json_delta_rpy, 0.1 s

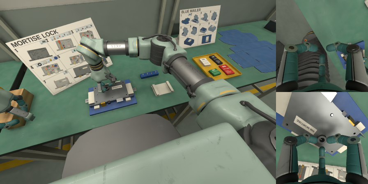R 499 46 54, -2 -3 -100, -13 99 -2, 27, tips 0 -22 132, 19 11 132, -19 11 133. L 348 328 170, 0 0 -100, 100 4 0, 25, tips 0 21 132, 18 -10 133, -18 -10 133. Base. Camera 95 -18 537, 54 -17 -82, -29 -96 0

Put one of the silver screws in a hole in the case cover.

{}
